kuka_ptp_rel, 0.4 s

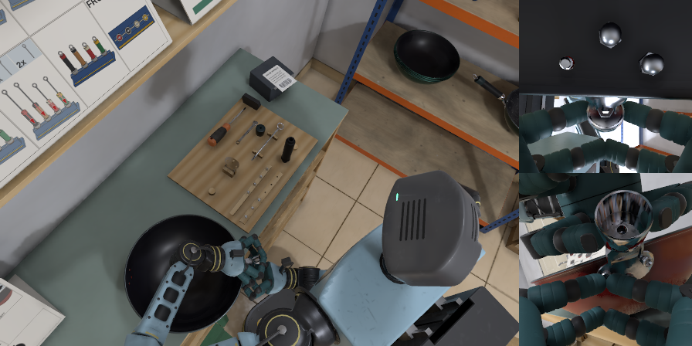R joints -29 -6 -42 88 139 -39 -54, 260 191 61, 53 79 31, 84 -44 -32, 0, tips 19 -7 109, 19 8 109, -19 6 110, -19 -7 113. L joints 70 77 -100 126 -41 59 -8, 248 114 112, -43 -79 -44, 89 -46 -2, 20, tips 19 18 108, 19 -18 108, -19 -5 107, -19 5 106. Torso joints 727. Base. Camera 105 348 1090, 32 -34 -88, -60 -80 9

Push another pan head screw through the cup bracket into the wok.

L: GRIP(25.0)
L: SET_thumb({thumb_x 0.0, thumb_y 16.0, thumb_z 8.7})
L: SET_index({index_x 0.0, index_y -22.2, index_z 14.1})
L: SET_middle({middle_x 0.0, middle_y -17.4, middle_z 12.6})
L: SET_ring({ring_x 0.0, ring_y 17.2, ring_z 12.7})
